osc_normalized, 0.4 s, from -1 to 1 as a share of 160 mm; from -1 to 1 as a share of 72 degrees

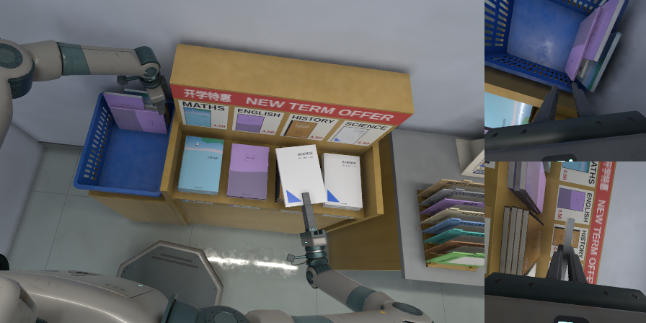R 488 -455 256, 94 34 7, -6 -2 100, 12. L 707 128 240, 0 1 -100, 82 57 1, 33. Base. Camera 194 -207 1248, 35 -1 -94, 21 -97 9

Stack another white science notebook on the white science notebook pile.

[0.217, -0.634, -0.043, -0.026, 0.131, -0.093, 1.00, 0.000, 0.000, 0.000, 0.000, 0.000, 0.000, 0.49, 0.000, 0.000, 0.000]
